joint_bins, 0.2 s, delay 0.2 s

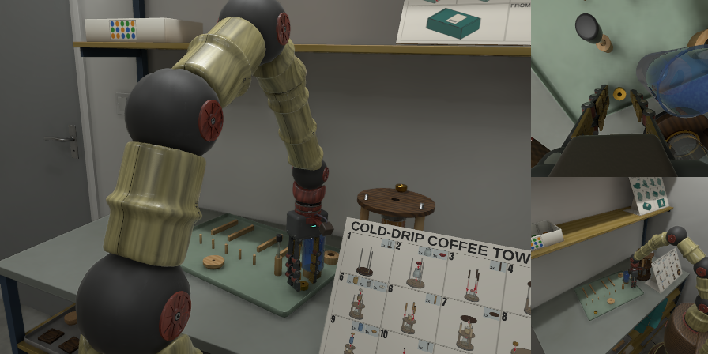R joints 16 22 28 92 1 38 -57, 587 -155 857, 0 1 -100, 65 -76 0, 44. Torso joints 184. Base. Camera -361 -225 1397, 94 17 -28, 19 -98 2

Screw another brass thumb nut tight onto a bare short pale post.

128 128 128 128 128 128 128 86 128 128 128 128
